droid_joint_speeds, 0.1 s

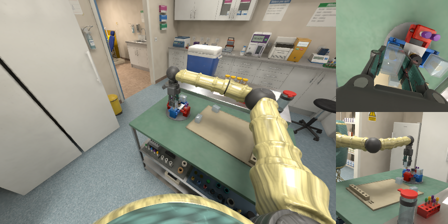R joints 91 41 93 91 89 97 6, 819 -204 153, 0 -6 -100, 69 -72 4, 39. Torso joints 652. Base. Head -12 40. Camera 134 -19 650, 75 -15 -64, -20 -98 0

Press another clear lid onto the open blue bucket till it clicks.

[0.04, -0.13, -0.17, 0.00, -0.19, 0.12, 0.12, 0.79, 0.000, 0.000, 0.000, 0.00, 0.00, 0.00]
